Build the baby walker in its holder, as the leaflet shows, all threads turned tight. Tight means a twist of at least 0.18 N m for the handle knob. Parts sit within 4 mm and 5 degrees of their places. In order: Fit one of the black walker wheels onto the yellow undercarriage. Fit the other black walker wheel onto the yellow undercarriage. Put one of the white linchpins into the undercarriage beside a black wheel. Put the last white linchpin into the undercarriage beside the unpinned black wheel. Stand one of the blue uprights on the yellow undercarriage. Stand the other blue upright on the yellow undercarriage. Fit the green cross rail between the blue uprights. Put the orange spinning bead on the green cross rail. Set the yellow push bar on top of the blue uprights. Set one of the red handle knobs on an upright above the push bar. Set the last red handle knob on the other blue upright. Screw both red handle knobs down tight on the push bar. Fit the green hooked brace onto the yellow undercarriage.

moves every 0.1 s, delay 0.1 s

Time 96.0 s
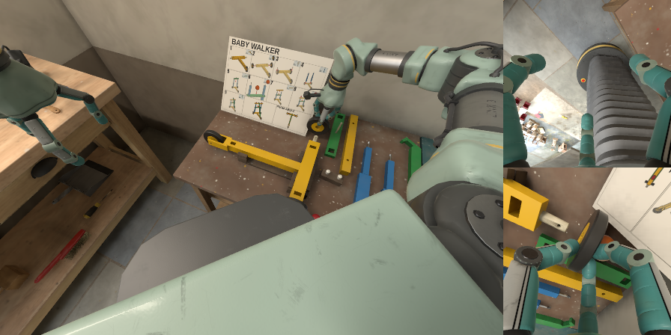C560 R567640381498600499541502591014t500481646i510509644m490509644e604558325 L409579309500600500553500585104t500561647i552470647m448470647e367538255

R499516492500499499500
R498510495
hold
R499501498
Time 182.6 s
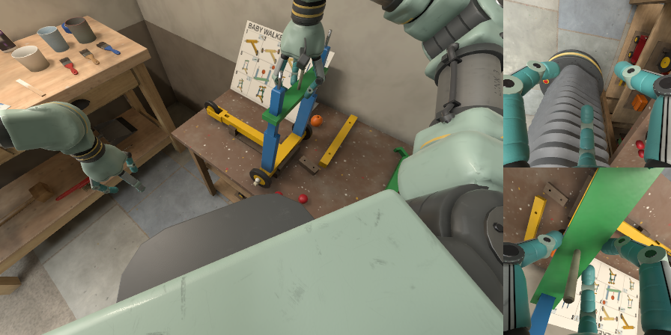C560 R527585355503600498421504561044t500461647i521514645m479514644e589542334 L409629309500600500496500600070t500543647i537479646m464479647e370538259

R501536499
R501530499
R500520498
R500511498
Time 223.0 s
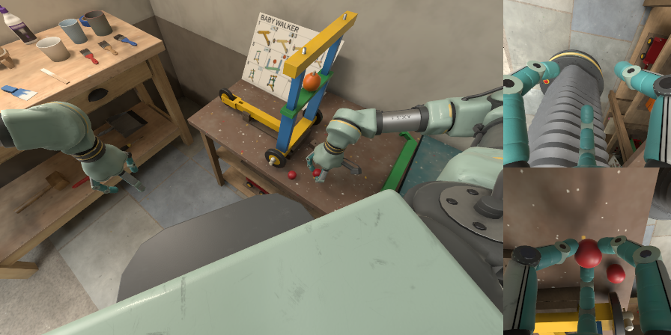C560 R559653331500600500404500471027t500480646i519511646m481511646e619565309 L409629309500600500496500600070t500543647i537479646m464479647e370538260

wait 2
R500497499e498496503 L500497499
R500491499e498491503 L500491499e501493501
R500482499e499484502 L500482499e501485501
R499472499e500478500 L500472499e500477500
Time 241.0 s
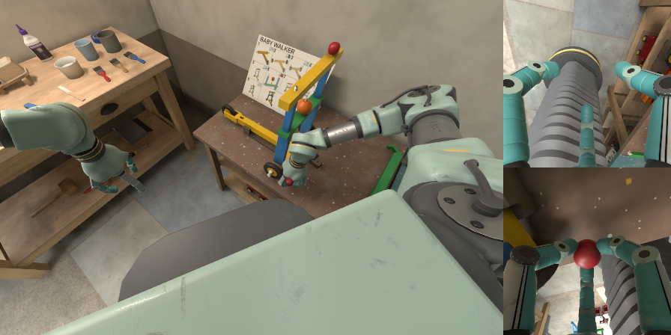C560 R538676333500600500503500400026t500479646i518510646m481511646e596578327 L409629309500600500496500600070t500543647i537479646m464479647e370538259

R500498499
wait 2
R505495502500501500500
R511491506501502499500e507490499
R522483512502503499500e515483495
R532475517503505498500
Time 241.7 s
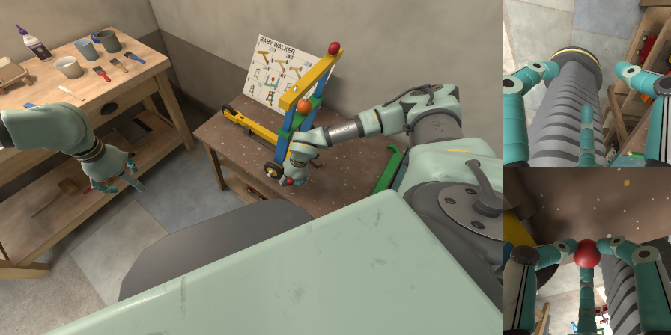C560 R539675333500600500503500400026t500479646i518510646m481511646e597577326 L409629309500600500496500600070t500543647i537479646m464479647e370538259

R543466524503506498500
R551458528504507498500
R555450530504508498500
R554444529504508498500i489495495
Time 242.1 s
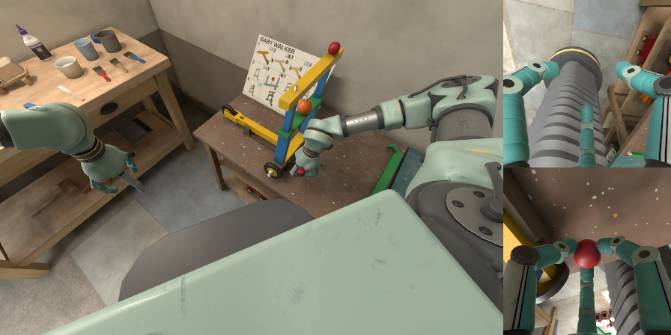C560 R551666341502600503497504400026t500479646i518510646m481511646e607568321 L409629309500600500496500600070t500543647i537479646m464479647e370538259

R550437527503508498500
R544432523503507499500
R536427519502507499500
R527423514501506500500
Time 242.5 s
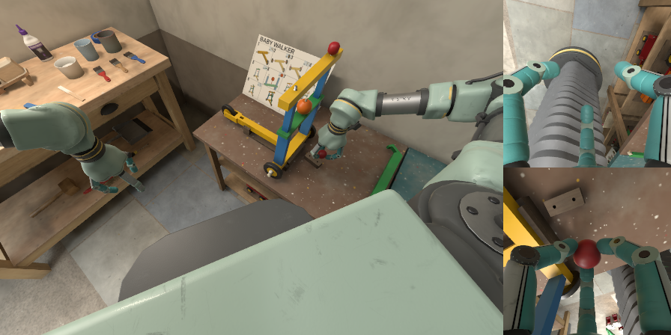C560 R567647350504600507488508401026t500479646i518511646m481511646e619559310 L409629309500600500496500600070t500543647i537479646m464479647e369538259

R516419509500505500500
R505417505499504500500
R492417501498504501500e497480503
R481418498497503501500e490477513
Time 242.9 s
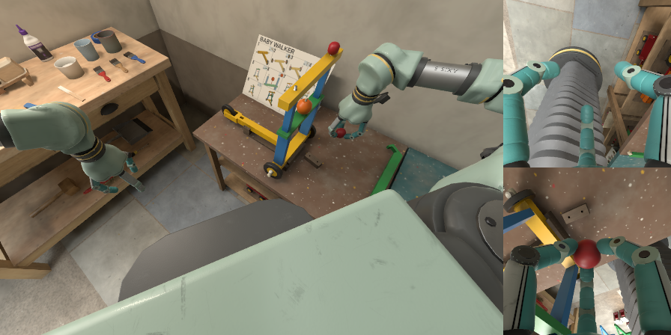C560 R575622354504600508482509402026t500479646i518511646m481511646e624553303 L409629309500600500496500600070t500543647i537479646m464479647e369538259

R469421495496503502500
R460425494496502501500
R450431493496502501500
R443436494496501501500
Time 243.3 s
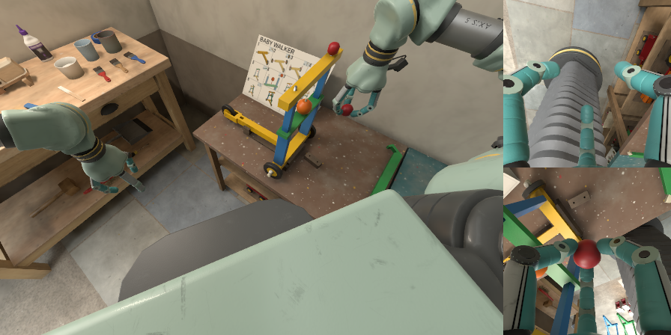C560 R567597354502600505478505402026t500479646i518511646m481511646e621546308 L409629309500600500496500600070t500543647i537479646m464479647e369538259

R436444496497501501500
R432451498
R434462500498501501500
R439473501
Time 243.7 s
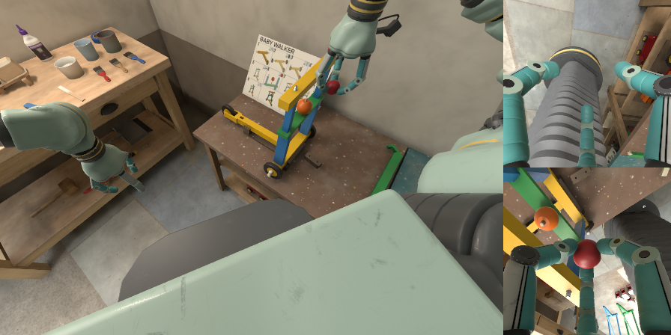C560 R548578353501600501477501403026t500479646i518511646m481511646e608535320 L409629309500600500496500600070t500543647i537479646m464479647e370538259

R452486502
R464495501
R479501501
R489504500
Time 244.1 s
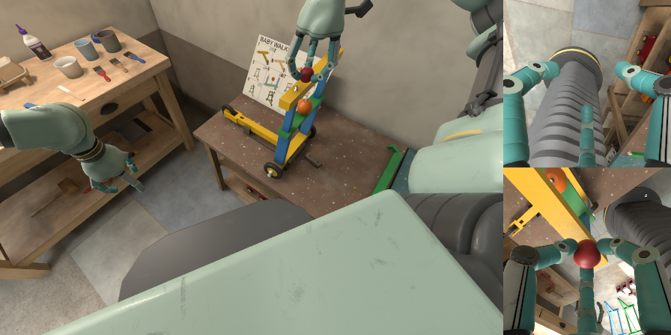C560 R531572353501600499477500403026t500479646i518511646m481511646e595529328 L409629309500600500496500600070t500543647i537479646m464479647e370538259

hold
hold
hold
Ri490494495m511496495
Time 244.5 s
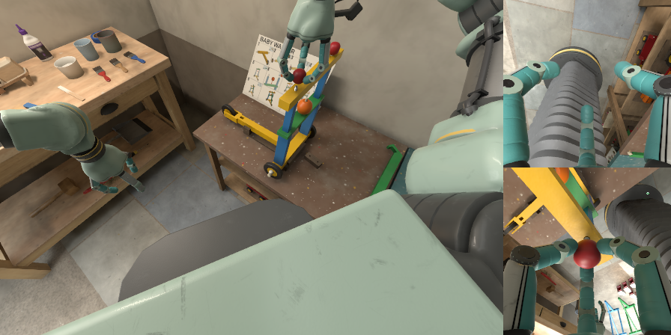C560 R528573354501600500477500403026t500479646i518511646m481511646e592530330 L409629309500600500496500600070t500543647i537479646m464479647e370538259

hold
hold
R500500499
R500502499
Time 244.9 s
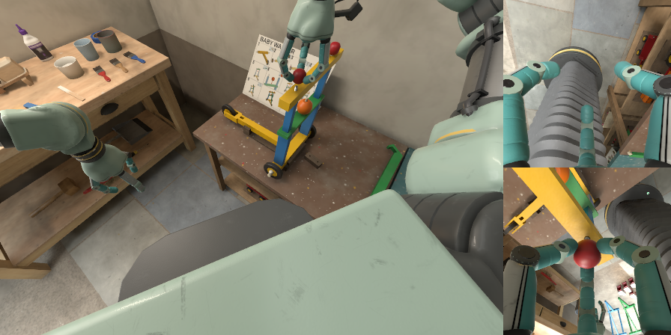C560 R528573354501600500477500403026t500479646i518510646m481511646e592530330 L409629309500600500496500600070t500543647i537479646m464479647e370538259

R500505498
R500507498
R500508498
R500508499
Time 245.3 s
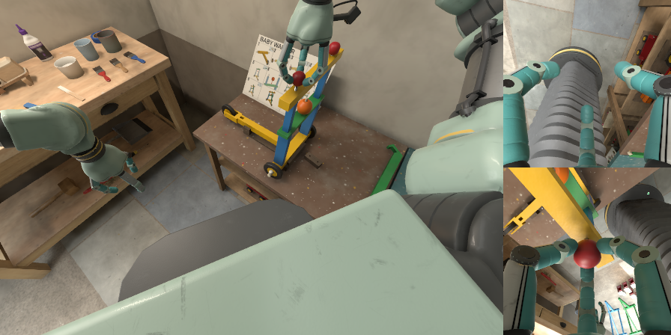C560 R528575354501600500477500403026t500479646i518510646m482511646e592531330 L409629309500600500496500600070t500543647i537479646m464479647e370538259

R500507499
R500505499
hold
hold
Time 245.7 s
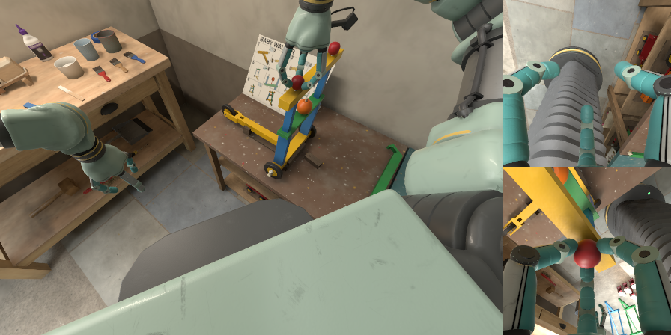C560 R528578354501600500477500403026t500479646i518510646m482511646e593533330 L409629309500600500496500600070t500543647i537479646m464479647e370538259

hold
R500499498i489495495m510496496
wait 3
Rt500505498i491496496m507497497 L497494496
Rt500502499i497499499m503499499 L492490492
Rt500499500i501500500m499500500 L483484486
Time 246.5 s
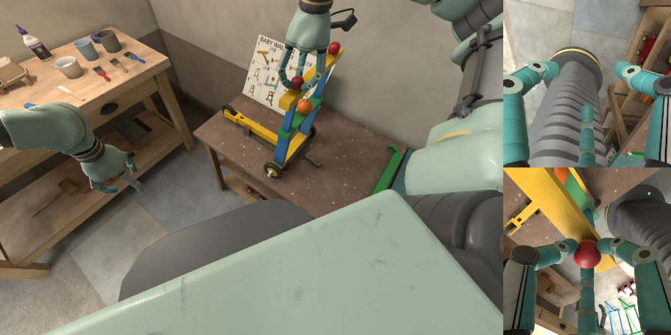C560 R528578354501600500477500403027t500479646i518511646m481511646e593533330 L409629308500600500496500600070t500543647i537479646m464479647e370538259

Rt500498500i502501500m498501500 L473483479
Rt500497500i503501500m497502500 L463486472
R500498498t500496500i503502500m497502500 L456493466e476512448
R500495498t500493500i506504500m494503500 L455502466
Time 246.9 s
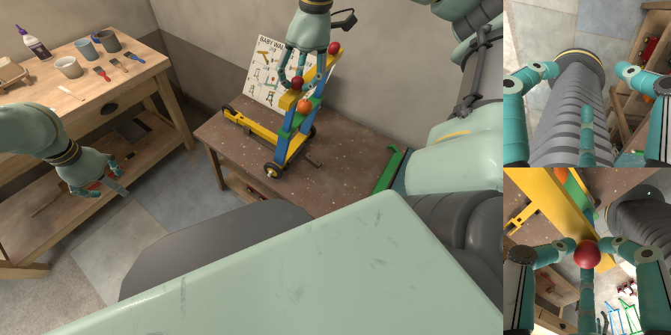C560 R528578354501600500477500403032t500476646i521512646m479512646e593533330 L400624302500600500496500600070t500543647i537479646m464479647e365536250

R500489499 L460510468
R500481499501499500500 L469513476
R501474499500498500500t500498500 L479513483
R504467499500493500500 L489508491
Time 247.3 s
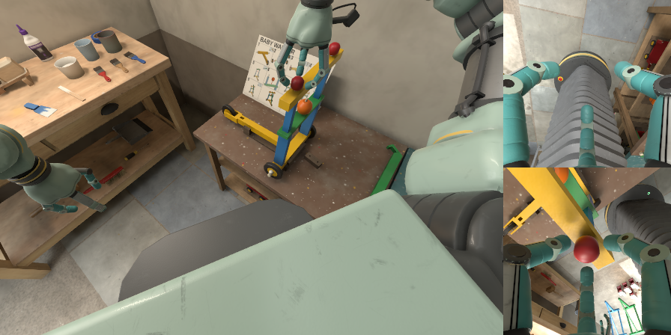C560 R528575354501600500477500403044t500470646i526515646m474515646e593532330 L388627293501600500496500600070t500543647i537479646m464479647e359542235

R507464499500486500500
R511464498500477500500 L499500498
R515467497500468500500
R519472496500460500500
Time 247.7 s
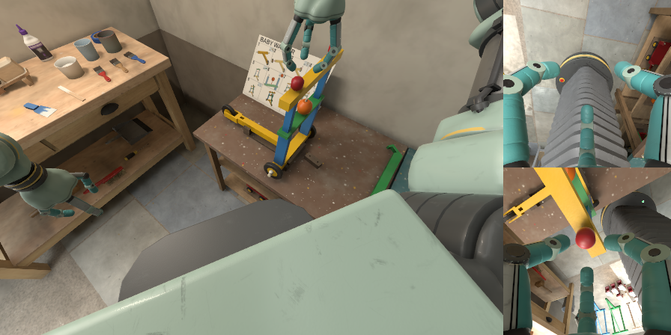C560 R530564354500600500493500400045t500469646i526515646m473515646e592525328 L386629291500600500496500600070t500543647i537479646m464479647e358544231

R521476496500456500500 L501499499
R521480496500457500500
R518483497500462500500
R515487498500470500500
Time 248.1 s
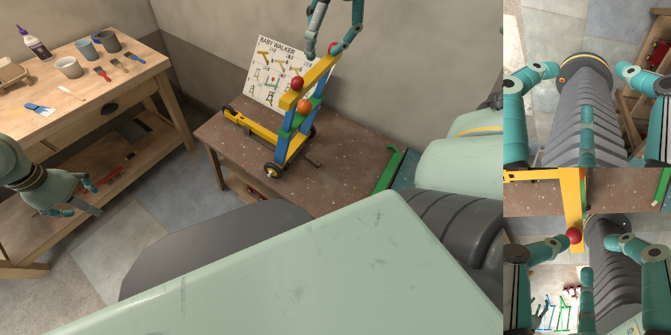C560 R536557353500600500539500408045t500469646i526515646m473515646e596519323 L386629291500600500496500600070t500543647i537479646m464479647e358544232

R510491498500479500500
R506494498500488500500
R503497498500494500500
hold
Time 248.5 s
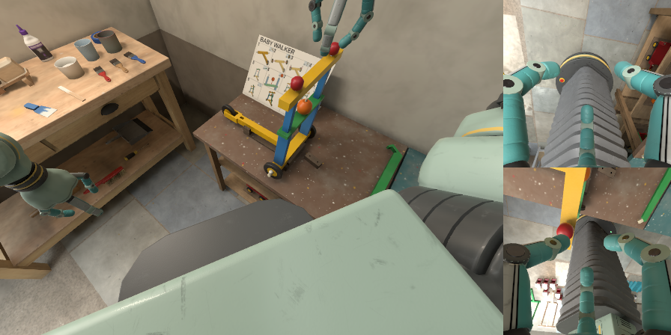C560 R539554353500600500559500419045t500469646i526515646m473515646e598517321 L386629292500600500496500600070t500543647i537479646m464479647e358544232

hold
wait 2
B501499494
B503498484
B505496471
